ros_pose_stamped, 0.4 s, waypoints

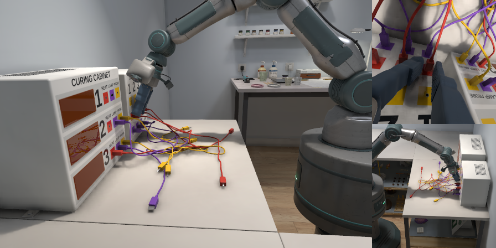R 692 281 115, 28 31 -91, -41 89 18, 21. Base. Camera 164 904 314, 45 -84 -30, -88 -47 -3
pose: {position: {x: 0.6917, y: 0.2807, z: 0.1150}, orientation: {x: -0.193, y: 0.957, z: 0.129, w: 0.172}}
gripper: {position: 0.0213}
base: {forward: 0.0000, left: 0.0000, turn_left: 0.000}

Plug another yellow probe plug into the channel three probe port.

pose: {position: {x: 0.6751, y: 0.2651, z: 0.1397}, orientation: {x: -0.134, y: 0.967, z: 0.118, w: 0.180}}
base: {forward: -0.0001, left: 0.0000, turn_left: 0.000}
